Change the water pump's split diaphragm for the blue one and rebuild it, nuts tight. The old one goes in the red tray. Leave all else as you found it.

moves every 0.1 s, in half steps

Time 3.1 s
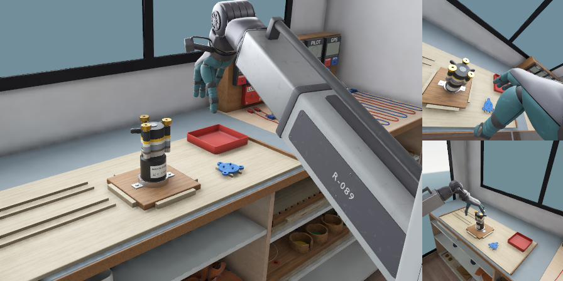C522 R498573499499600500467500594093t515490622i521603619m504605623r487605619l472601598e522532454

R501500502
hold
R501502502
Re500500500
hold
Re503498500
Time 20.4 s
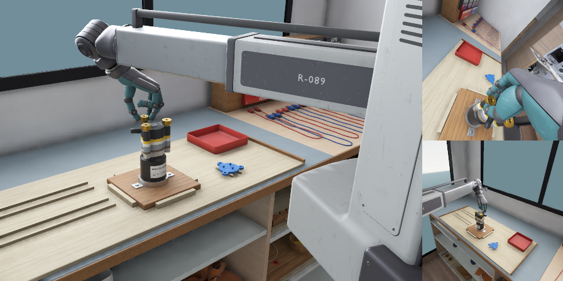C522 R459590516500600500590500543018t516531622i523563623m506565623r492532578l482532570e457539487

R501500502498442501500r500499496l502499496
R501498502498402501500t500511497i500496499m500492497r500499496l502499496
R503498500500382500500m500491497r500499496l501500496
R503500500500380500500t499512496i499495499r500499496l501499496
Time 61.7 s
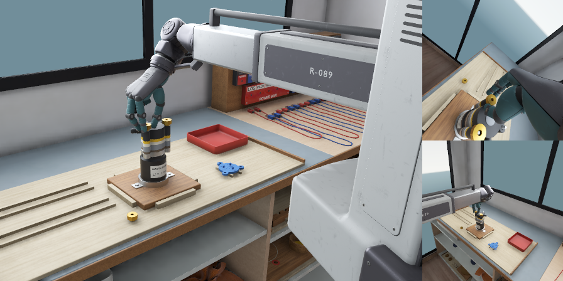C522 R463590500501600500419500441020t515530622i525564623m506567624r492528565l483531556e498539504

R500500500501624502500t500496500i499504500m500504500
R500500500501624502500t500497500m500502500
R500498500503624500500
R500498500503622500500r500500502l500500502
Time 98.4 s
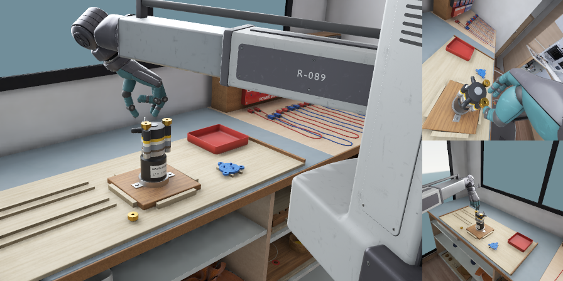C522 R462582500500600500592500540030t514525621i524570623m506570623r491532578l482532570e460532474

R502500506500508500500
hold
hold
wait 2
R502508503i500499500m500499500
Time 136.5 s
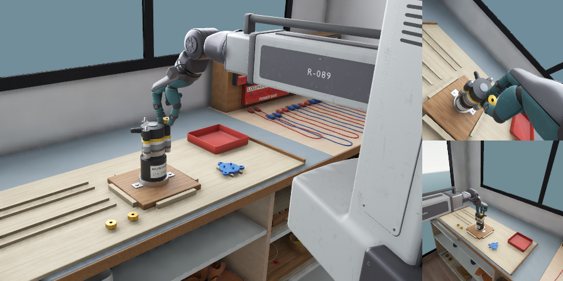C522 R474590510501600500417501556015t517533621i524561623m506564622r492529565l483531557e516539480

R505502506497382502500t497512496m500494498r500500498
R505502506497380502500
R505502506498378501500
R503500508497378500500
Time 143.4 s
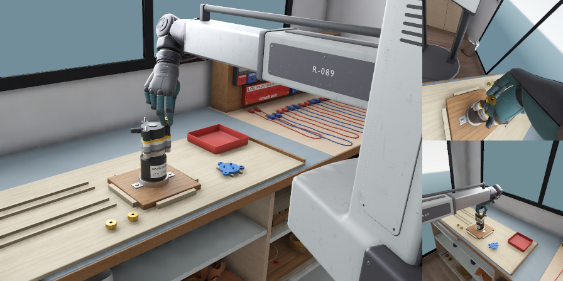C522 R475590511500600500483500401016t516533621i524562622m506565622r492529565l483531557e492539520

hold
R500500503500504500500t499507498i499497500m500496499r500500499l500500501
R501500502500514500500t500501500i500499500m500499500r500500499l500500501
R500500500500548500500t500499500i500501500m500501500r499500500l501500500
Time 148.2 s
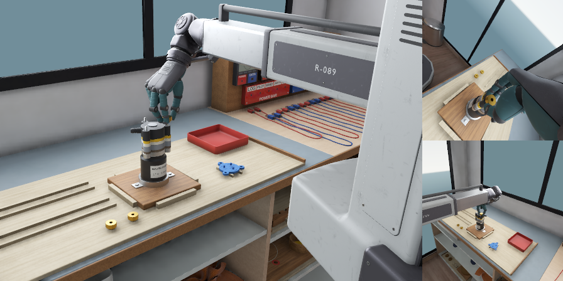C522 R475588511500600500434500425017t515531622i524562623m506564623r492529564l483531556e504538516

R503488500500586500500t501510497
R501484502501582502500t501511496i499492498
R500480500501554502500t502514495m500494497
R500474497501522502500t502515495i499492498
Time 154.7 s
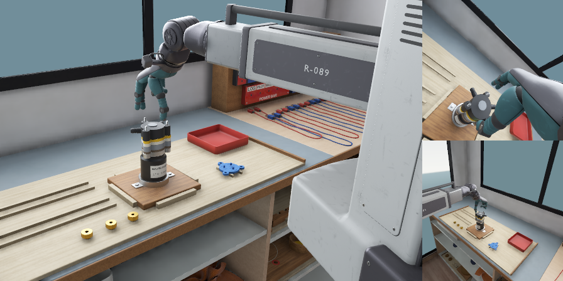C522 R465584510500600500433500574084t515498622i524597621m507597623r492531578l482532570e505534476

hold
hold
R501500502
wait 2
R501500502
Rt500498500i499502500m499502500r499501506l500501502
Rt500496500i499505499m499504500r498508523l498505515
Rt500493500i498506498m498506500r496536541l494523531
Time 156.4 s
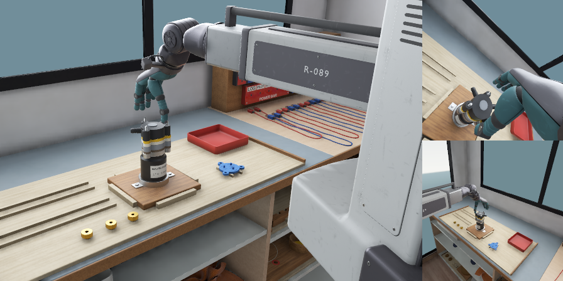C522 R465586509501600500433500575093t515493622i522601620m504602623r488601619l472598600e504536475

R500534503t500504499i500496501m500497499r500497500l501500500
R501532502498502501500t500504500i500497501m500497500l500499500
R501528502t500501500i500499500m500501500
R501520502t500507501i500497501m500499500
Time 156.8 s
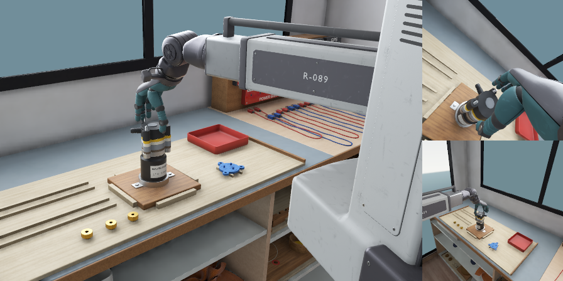C522 R464593509500600499434500575086t515497622i521597621m504599623r488598620l472596601e504541475

R501516502t500501500i499500500m500498500l500502499
R502510503t500503500i500499500m500499500l500501500
R502506503t500497500m500498500
Rt500498500m500499500
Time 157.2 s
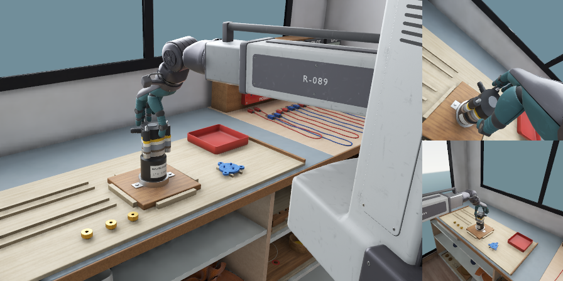C522 R464595509500600499434500575082t515500622i521596621m504598623r488598620l472597601e504543476

R501500502
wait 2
R501498504t500502500i500486502m500497500r500497500
R502498506500498500500t500506500i500484502m500494500r500493500l500497501
Rt500509500m500491500r500491500l500494503
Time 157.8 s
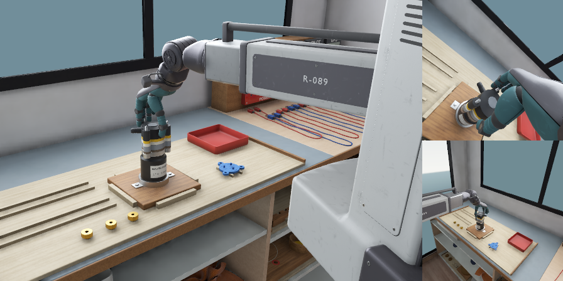C522 R464595510500600500434500575076t515500622i522587623m504595623r488595620l472596601e504543476

Rt500511500i499498501m500489500r500489500l500494503
R501500502t500502500m500489500r500489500l500495502
Rt500502500i499494500m500501500r500494500l500495502
Rt500511500i499488500m500501500l501493502
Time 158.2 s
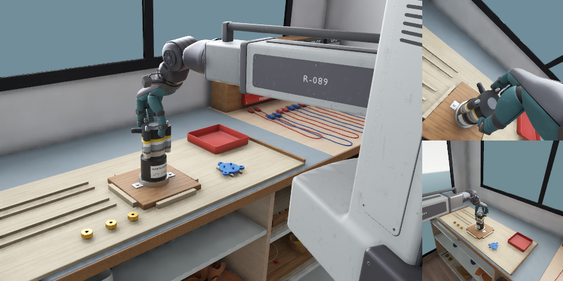C522 R464595510500600500433500575069t515503622i521586623m504587623r488582620l472589604e504543476

R501500502500502500500t501521499i500486500m500499500
Rt501521499i499487500m500496500
Rt502523498i499486499m500491499r500498500l500498501
R502498503m501490499r500496500l500496501
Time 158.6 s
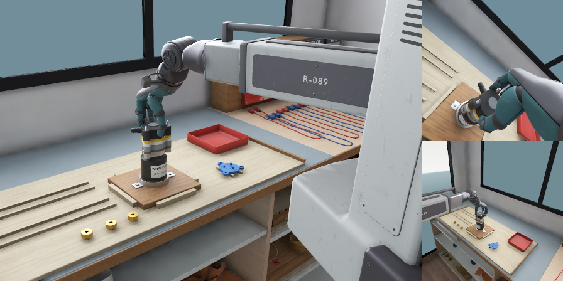C522 R464595510500600500434500575063t514506622i522581623m503589623r488582620l473583606e504543476

R502494503t502522497
R502484503m501490499
R501470504i498490499
R502452506
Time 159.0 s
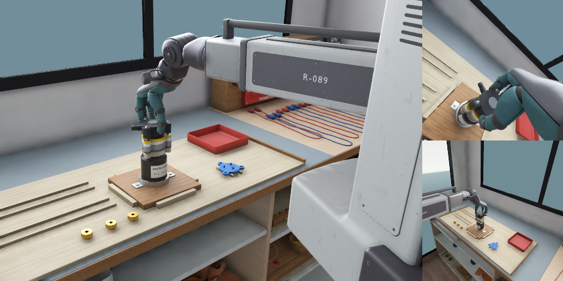C522 R464592509500600500434500575059t514508623i523575623m503590623r488578620l473580607e504541476

R496440505t503521497i498496500m501487499
R470438499
R438446493
R408476485t500518497i498494499m502485498
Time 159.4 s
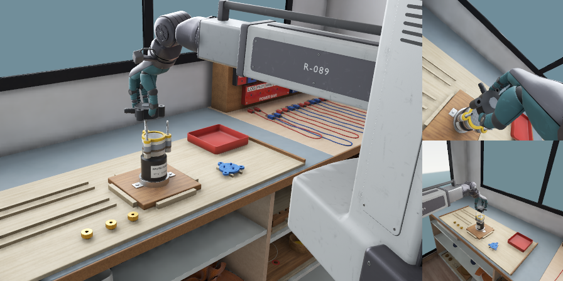C522 R458581509500600500434500575058t517510623i522576623m502591623r488578620l473580607e498531475

R393504481
R390532481t498517497i499494499m503483498
R397548481
R406566482
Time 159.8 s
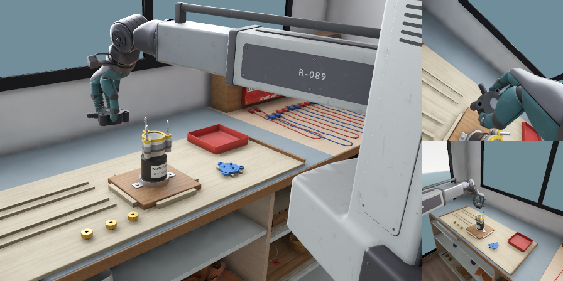C522 R435586504501600500434501575058t516510623i521575623m503592623r488578620l473580607e477535473

R414578483
R426592487
R439600490501500502500t498517497i499495500m502484498
R457602492
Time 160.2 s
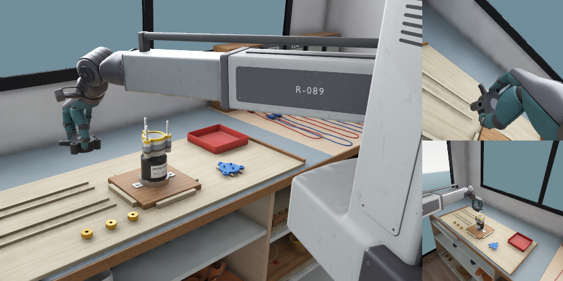C522 R419605501501600500434501575058t516510623i521575623m503592623r488578620l473580607e461551471

R472598496
R484584499
R493568500
R497550500
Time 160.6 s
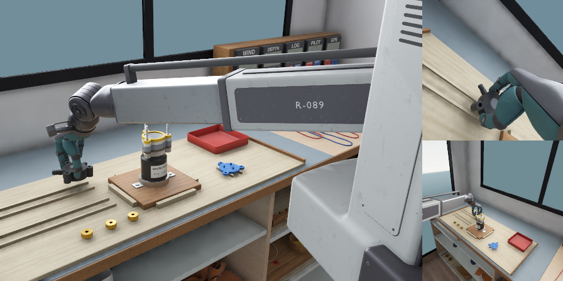C522 R414623500500600500434500575058t515511623i521575623m503592623r488578620l473580607e457567471

R500536500
R501524502
R501516502
R501508502
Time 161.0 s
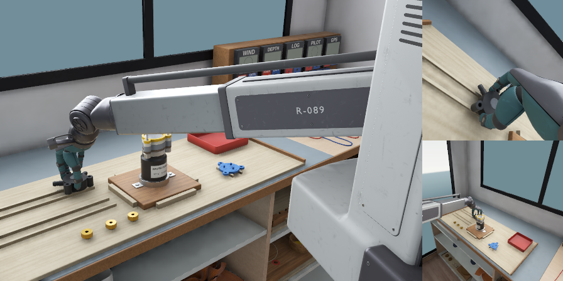C522 R414629500500600500434500575058t514511623i521575623m503592623r488578620l473580607e456573471

R501504502
R501506502
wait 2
Rt500508499i500498500m501491500
Rt500499500i500499500m500499500
Ri500501500m500501500r500501500l500501500
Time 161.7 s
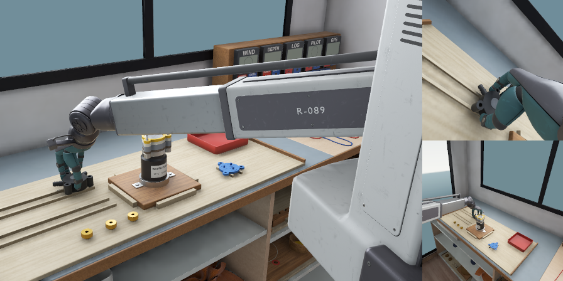C522 R414629500500600500434500575059t514510623i522575623m503593623r488578620l473580607e456573471

Rt500499500
R502496503t500499500i500502500m500501500r500502500l500502500
R502488503t500499500r500502500
R502476503t500495499i500506499m500505500r500506500l500505499
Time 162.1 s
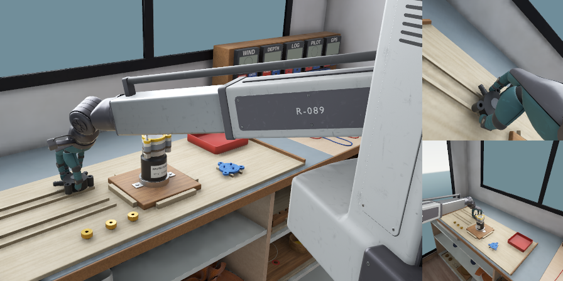C522 R414629500500600500434500575062t514508623i522577623m503595623r488580620l472581606e456573471

R501464502t500493499i499511499m501508500r500512500l500508498
R504446502500504500500t501491500i499516499m501510500r500515500l500509497
R507430503500508500500t501493500i500515498m501506500r500512500l500509497
R515414504500514500500l500508497
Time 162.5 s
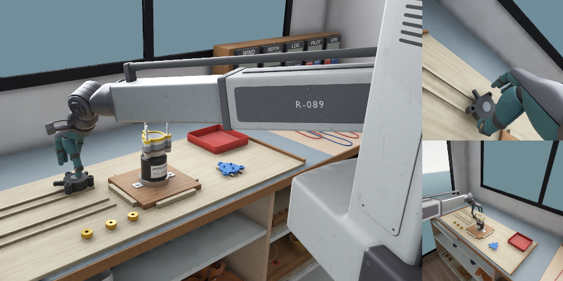C522 R414618500500600500436500577084t515499622i521593622m504604623r488595620l472591604e457563470

R526404506500520500500i500504499
R540402508500524500500
R553404511500526500500m500499500
R567412514500528500500m500498500
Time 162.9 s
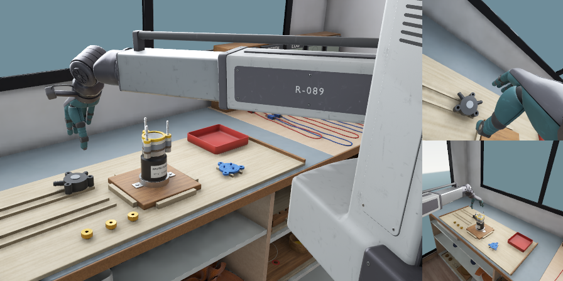C522 R422598501500600500450500586088t515498622i521597621m504605623r488597620l472596601e462546468

R579422514500530500500m500497500
R591438516500530500500m500497500
R600450519500530500500m500497500
R607464521499528498500m500497500
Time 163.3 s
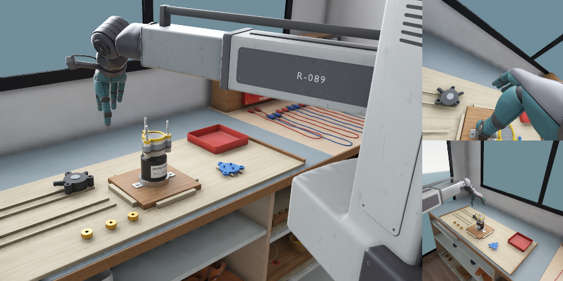C522 R440584504499600500469499595086t515498622i521597621m504601623r488597620l472596601e474534467

R610478522499526498500m500497500
R612496522499522498500m500497500
R607514521500518497500
R572546514
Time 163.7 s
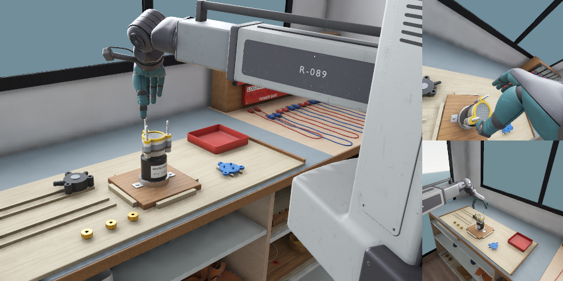C522 R463582508499600500485500599084t515498622i521597621m504598623r488597620l472596601e491533468

R533572508500504500500
R508572504
R501558502
R501542502
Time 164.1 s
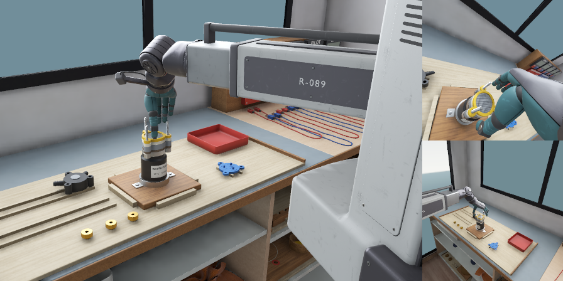C522 R467596509499600500487500599084t515498622i521597621m504597623r488597620l472596601e495544468

R501530502
R501518502
R501510502
hold
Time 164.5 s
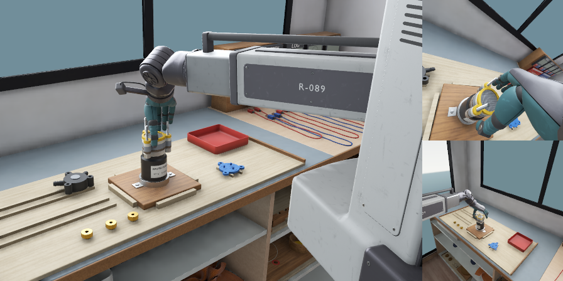C522 R467601509499600500487500599084t515498622i521597621m504597623r488597620l472596601e495548468

hold
hold
R504500502t500503500m500497500r500498500l500497501
R505500504t500507500i500497501m500493500r500494500l500495502
Rt500510500i500494502m500490500r500491500l500492503
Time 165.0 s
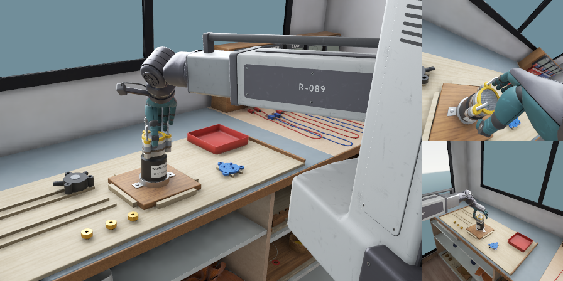C522 R467601509499600500487500599080t515500622i521596621m504595623r488595620l472593602e495548468

Rt500511500i500492502m500489500r500489500l500495502
Rt500510500i500490501m500489500r500490500l500495502
Rt500507500i500489501m500489500r500490500l500494502
Rt500506500i500489500m500495500r500496500l500493502
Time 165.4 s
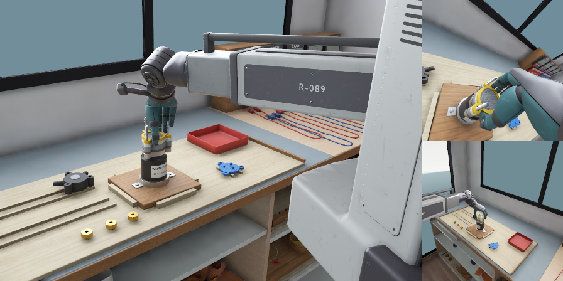C522 R467601509499600500487500599056t515512622i521585623m504581623r488582620l472586605e495548468

Rt500499500i500496500m500495500r500496500l500492502
Rt500501500i499500500m500499500r500497500l500496501
Rt501509499i500498500m500498499l500497501
Rt501517498i500494500m500497499
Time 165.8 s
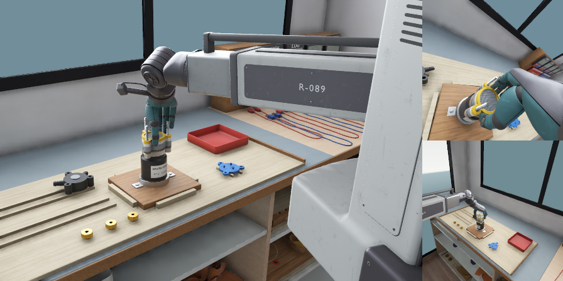C522 R467601509499600500487500599054t515511622i521583623m504579623r488578620l472579607e495548468

Rt501515498i500493500m500496499
Rt501517497i500487500m500490499r500497500l500498500
Rr500495500l500496501
R501498502t500517497
R501494502i499488499
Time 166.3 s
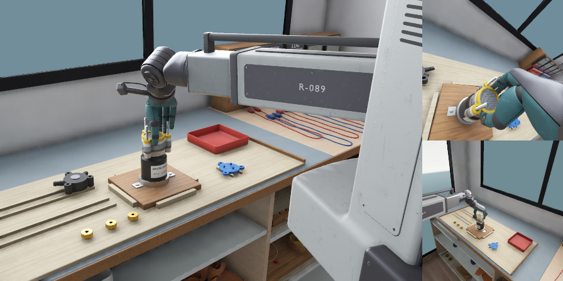C522 R467601509499600500487500599052t516513622i521582623m504578623r488573620l472575608e495548468

R501484502
R502472503
R502456503
R500442500
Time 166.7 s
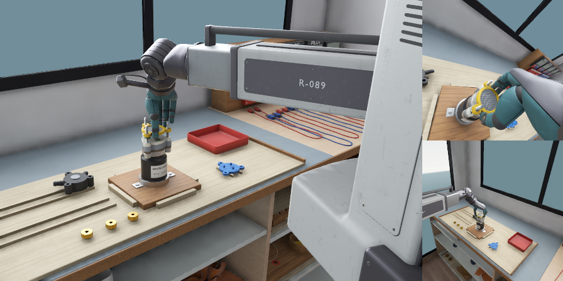C522 R467595509499600500487500599052t515513623i521581623m504578624r488572620l472575608e495543468

R486430488500498500500
R469432471499494498500
R439456446500488500500
R414488426500480500500
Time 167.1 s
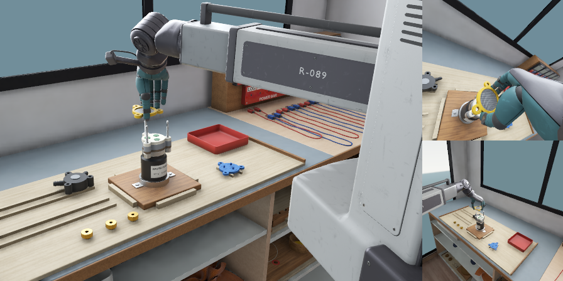C522 R460582503500600500483500598052t515513623i521582623m504578624r488572620l472575608e490533463

R403514417500474500500
R407530419500472500500
R411544421498470501500
R412554423498468501500
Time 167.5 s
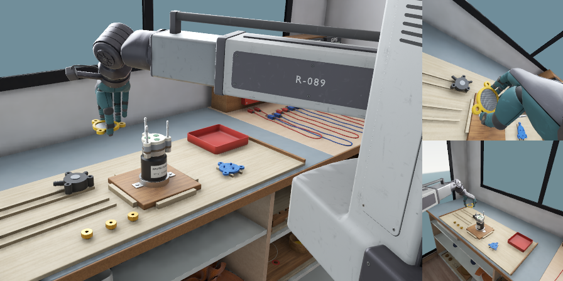C522 R441588485500600501464500593052t515513623i521582623m504578624r488572620l472575608e477537451

R417566429498466501500
R423578435498466501500
R433592442498468501500
R444602449498470501500
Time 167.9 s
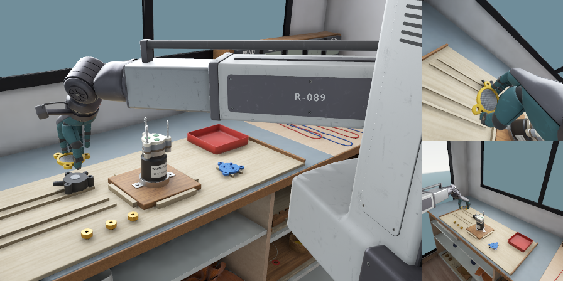C522 R424603470501600501443500582052t515513623i521582623m504578624r488572620l472575608e466550442

R459604463498474501500
R471598477498480501500
R482584486498486501500
R493568493498490501500
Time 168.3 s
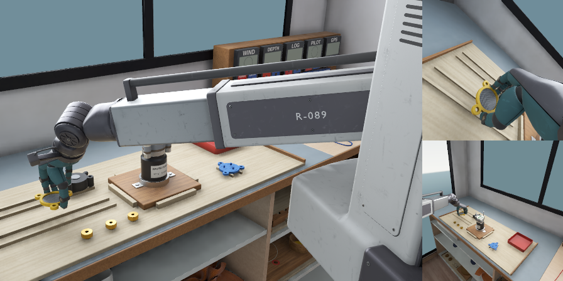C522 R417623464501600500431500572051t515513622i521582623m504577623r488572620l472575608e462567440

R497552500498492501500
R498538501
R501526502
R501516502
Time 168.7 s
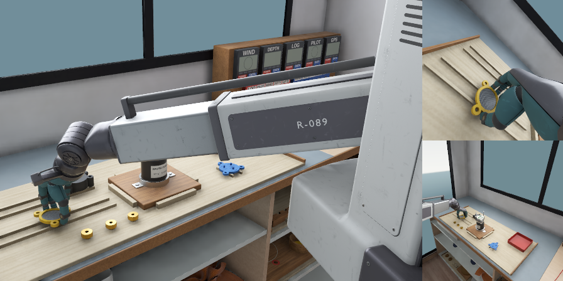C522 R416632463500600500428500570051t515513622i521582623m504577623r488572620l472575608e462575440

R501508502
R501504502
R501502502
hold
hold
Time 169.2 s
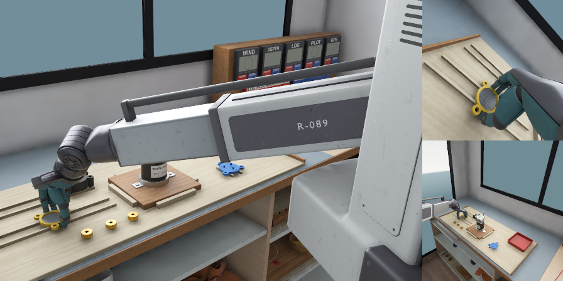C522 R416634463500600500428500570051t515513622i521582623m504577623r488572620l472575608e462576440

R502502503500498500500t500509499i500494500m500497499
Rt500499500i500499500m501500500
Ri500501500m500501500r500501500l500501500
R501500502t500499500
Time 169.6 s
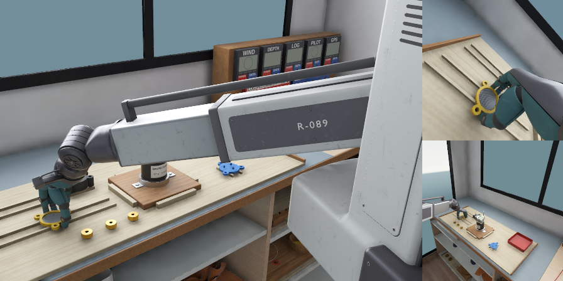C522 R417634463500600500428500569054t515512623i521583623m504578623r488573620l472575608e462576440

R501496502i500501500m500501500r500502500l500502500
R501488502t500499500i500501500m500501500r500502500l500502500
R501476502t500495500i500505500m500506500r500506500l500505499
R502464503500502500500t500492499i500508499m500511499r500511500l500510498
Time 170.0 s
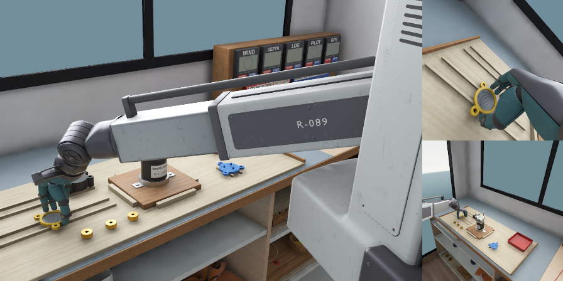C522 R417630463500600500428500569060t515509623i521587623m504582623r488577620l472579607e462574440

R504446505500504500500t500494499m500511499r500515500l501510498
R509432509500508500500i500503500m500506500l500509497
R518418519500514500500i500499500l500506498
R531408529500518500500t500501500
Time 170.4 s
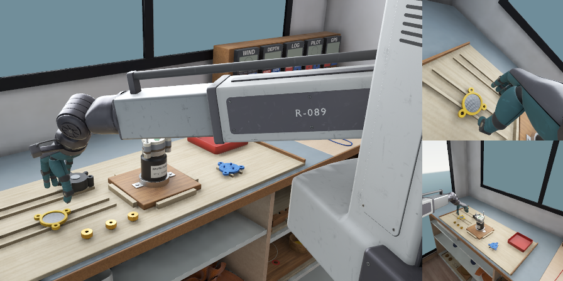C522 R419615466500600500433500575071t515504622i521590622m504590623r488590620l472589604e463562440

R544406540500522500500
R554408550500526500500
R561416557500528500500
R567424562500530500500
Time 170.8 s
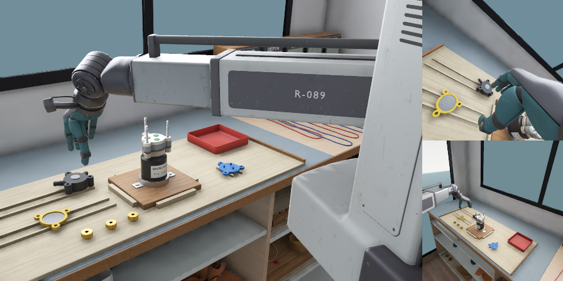C522 R431597476500600500449500586069t515505622i521590622m504590623r488590620l472590604e470546445

R574432568500530500500
R576438571500532500500
R580448573502530499500
R582454576502530499500
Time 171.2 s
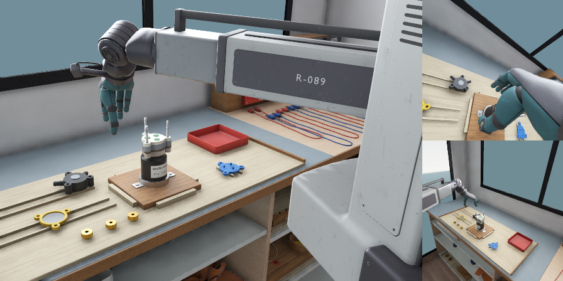C522 R447584490499600500469500595069t515505622i521590622m504590623r488590620l472590604e480535453

R585464577502528499500
R586476578500524500500
R582504576499520498500
R574534568500516497500
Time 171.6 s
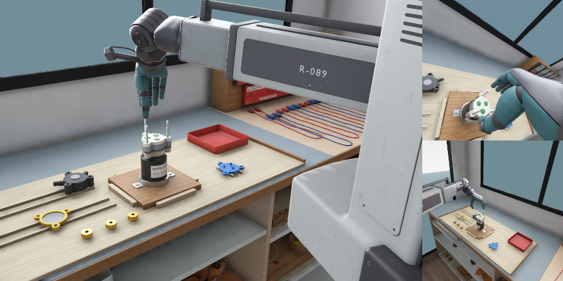C522 R464582506500600499485501599069t515505622i521590622m504590623r488590620l472590604e491531465

R545562542502510499500
R517578517
R501574504
R500558503
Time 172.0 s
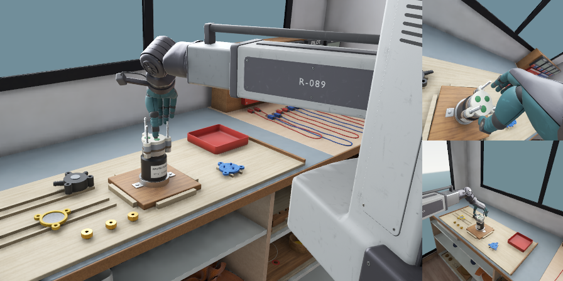C522 R467597509500600500488500599069t515505622i521590622m504590623r488590620l472590604e495543468

R501542502
R503530500
R501518502
R501510502
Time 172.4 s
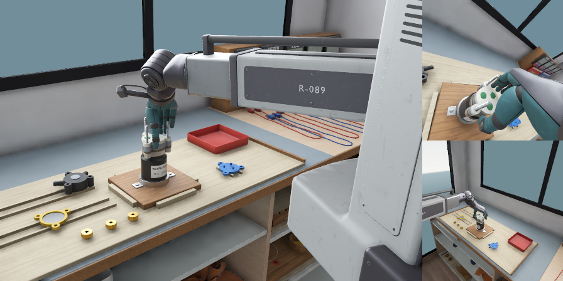C522 R467602509500600500488500599069t515505622i521590622m504590623r488590620l472590604e495549468

hold
R501500502
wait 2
Rt500502501i500492501m500497500r500499499l500497501
Rt500506501i500490501m500493500r500495499l500494502
Rt500509500m500490499r500492500l500491503
